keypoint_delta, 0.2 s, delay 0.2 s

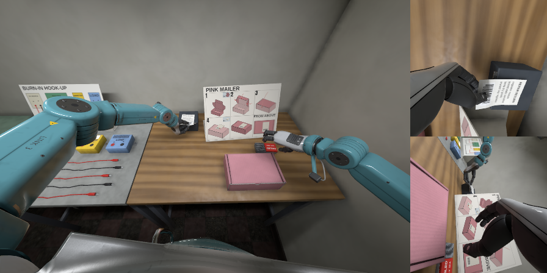R 280 438 350, 5 86 51, -80 -26 53, 55, tips 15 12 125, 21 82 125, 4 82 126. L -102 526 565, 58 38 72, 24 -93 29, 0, tips 16 -42 124, 21 -53 125, 4 -52 125. Base. Head 6 48. Camera 1499, 0 74 67, 100 0 0

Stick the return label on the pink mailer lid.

R500499499504501497496499502t500500500i500500500m500500500 L501442476508493495510493496t502485494i499509496m500504497 B500500500 E499500
